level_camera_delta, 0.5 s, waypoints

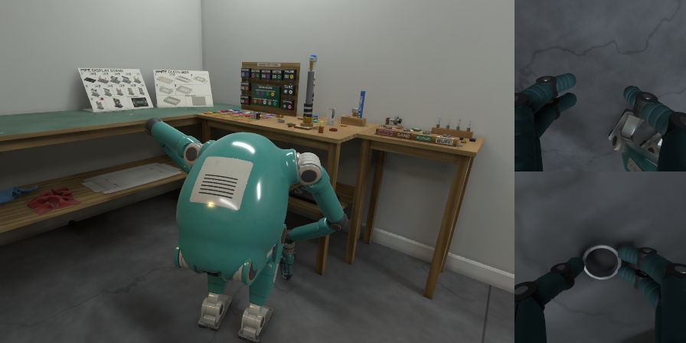R 192 1051 1370, 0 100 -1, -27 1 96, 34, tips 0 -25 145, 12 26 146, -12 26 146. L -313 755 1471, -2 100 -4, 100 2 7, 50, tips 0 34 145, 12 -33 146, -12 -33 147. Base. Camera 1074, 1 32 95, 100 -3 0

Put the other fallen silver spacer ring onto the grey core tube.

R492475490500501500485t500508498i500494498m500494498 L500500500500500500501t500501500i500500500m500500500 B501500500
